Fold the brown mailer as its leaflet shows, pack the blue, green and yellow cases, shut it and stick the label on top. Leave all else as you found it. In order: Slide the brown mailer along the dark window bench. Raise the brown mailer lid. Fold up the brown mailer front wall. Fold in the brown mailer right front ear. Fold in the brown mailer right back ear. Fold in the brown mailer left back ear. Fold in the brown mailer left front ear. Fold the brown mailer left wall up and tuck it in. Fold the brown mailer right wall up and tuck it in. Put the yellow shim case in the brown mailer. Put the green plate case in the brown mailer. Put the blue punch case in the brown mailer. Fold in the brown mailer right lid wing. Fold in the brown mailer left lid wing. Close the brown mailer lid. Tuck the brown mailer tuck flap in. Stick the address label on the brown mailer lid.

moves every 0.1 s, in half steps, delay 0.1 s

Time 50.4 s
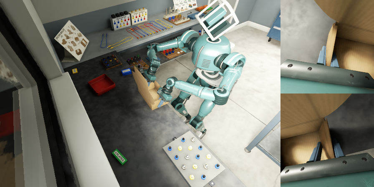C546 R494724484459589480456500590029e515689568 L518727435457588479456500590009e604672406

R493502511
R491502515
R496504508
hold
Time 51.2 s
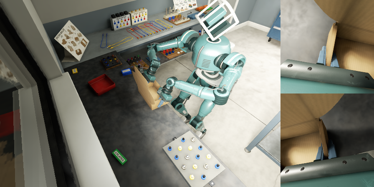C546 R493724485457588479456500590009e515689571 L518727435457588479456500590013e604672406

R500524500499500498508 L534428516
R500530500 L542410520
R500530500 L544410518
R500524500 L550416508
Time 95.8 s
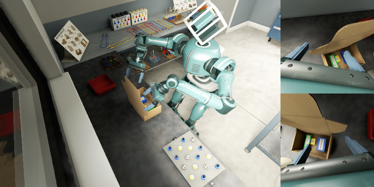C546 R473683463469580449418505557110e491659562 L495680406430571500497497600110e601667385

R446482466483480517500
R480494485
hold
hold
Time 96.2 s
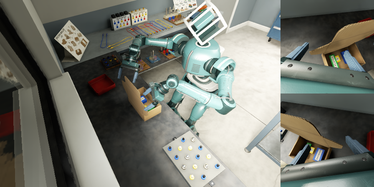C546 R464680457469571437411502546110e490663563 L495680406430571500497497600110e601667385

L500500500
hold
hold
R502500499
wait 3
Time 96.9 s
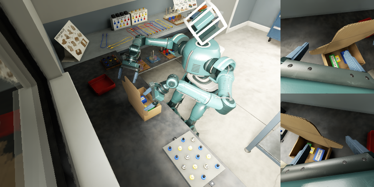C546 R464680457469571437412502547110e490663562 L495680406430571500497497600110e601667385

R490526475 L473524499500502500500
R481550451499502498500 L451544497
R483554454502508499500 L453546497500494497500
R494530477500514500495 L477528501500486500495
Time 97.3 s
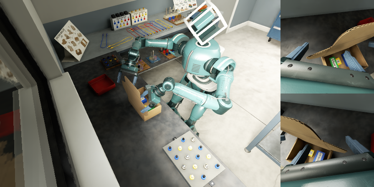C546 R461686451469572438412503547110e490665558 L489686405430572500498497600110e598668386

R507508499500522503500 L501508507498478501500
R512502511501528502486 L515502506497472500485
R511500517503534500500 L520498502499466498500
R510500518503536500484 L521500501499462498484
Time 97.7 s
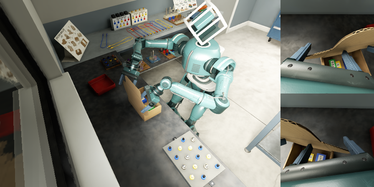C546 R462689451458572444421502562094e490665555 L489688406431572488481498598095e595668387

R510502518505540496500 L520502502501458494500
R511504514508544491480 L517504504503456487480
R512508511514548483500 L515508506508454481500
R514512507518546478480 L512512508512454477480
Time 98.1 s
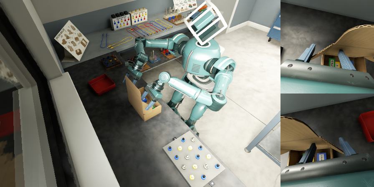C546 R465689454447576462443501582067e490661550 L494688407443576469452500588068e591665390

R517516502518530472500 L511516514517470470500
R522518498517512468481 L511518522521488469481
R523516497516502466500 L508518525523498471500
R522516495513498469482 L505516522522502474482
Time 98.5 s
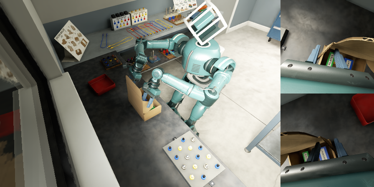C546 R468692455458589482459499591039e492659539 L496691410465589471437501578039e582662396

R513514497511498475500 L502512512518502478500
R504512499509500482483 L500510503513500484483
L498506501
R499502498
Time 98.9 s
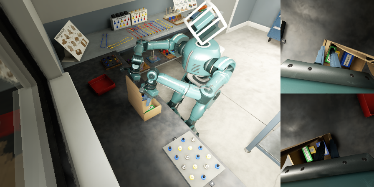C546 R471694455473596488458499591013e493659534 L497693412478596481437501578013e578662399

hold
R499500498500500500487 L500500500500500500487
R500500500
hold
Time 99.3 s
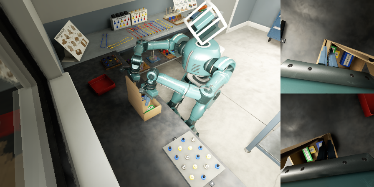C546 R470694455473596489459499591003e493659533 L497694412478596481437501578003e577662400

hold
hold
hold
R509506505490500519500 L508506506487502519500
R520512512478500536500 L517512512475502536500
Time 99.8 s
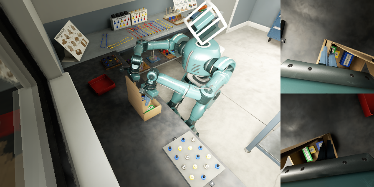C546 R470694455472595488459500591002e493659534 L497694412477595481437500578002e578662399

R528516516473498546500 L524516517472500544500
R527518514473500546500 L523518515472500544500
R523522512473500546500 L521520513470500545500
R523524512472498544500 L521522513470500545500
